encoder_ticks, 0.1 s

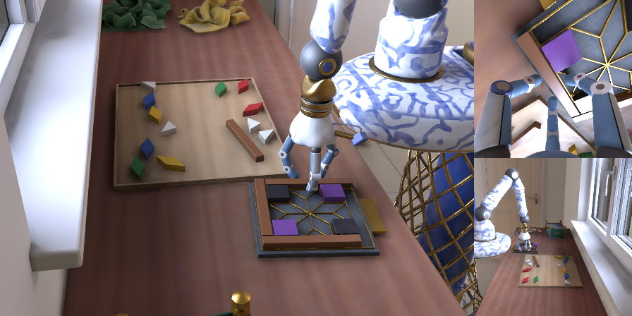R joints -41 36 -8 136 34 10 -22, 318 174 32, 0 1 -100, 92 39 0, 43, tips 0 -30 146, 26 15 146, -25 14 146. Torso joints 567. Base. Camera 640 1050 667, -17 -82 -54, -98 18 3
1578,2462,1953,3593,2439,2158,1795,43,0,-30,146,26,15,146,-25,14,146,567,0,0,2048

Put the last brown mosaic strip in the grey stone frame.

1560,2437,1929,3599,2429,2180,1803,43,0,-30,146,26,15,146,-26,14,147,567,0,0,2048
